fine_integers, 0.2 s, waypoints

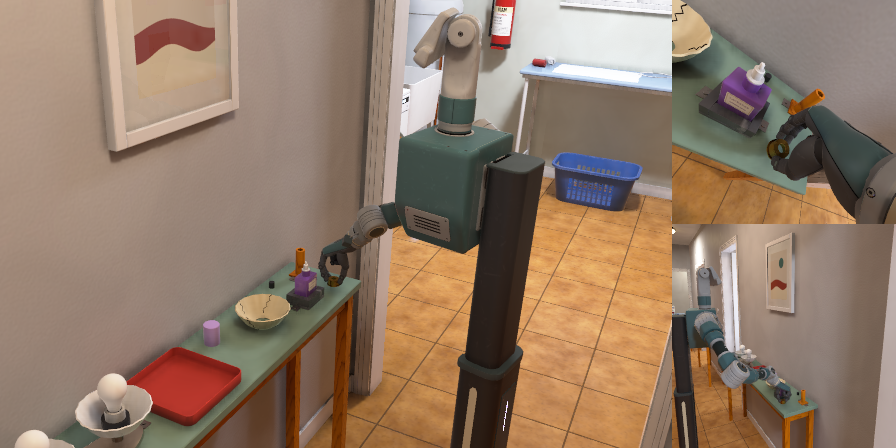R 476 -171 840, -1 1 -100, 99 12 -1, 25, tips 15 26 124, 24 65 125, 6 66 125, -10 40 60, -21 40 54. Base. Camera -619 1263 1787, 56 -73 -40, -78 -62 4
47619,-17059,84014,-20691,-23440,-86,2488,1520,2596,12431,2351,6548,12518,649,6620,12526,-960,4000,5979,-2104,3960,5438,0,0,0

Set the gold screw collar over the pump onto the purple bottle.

47252,-16679,85157,-18693,-25094,-188,1028,1624,3829,12112,2256,5909,12332,632,5970,12315,-960,4101,5679,-2080,3985,5306,-2,-1,0
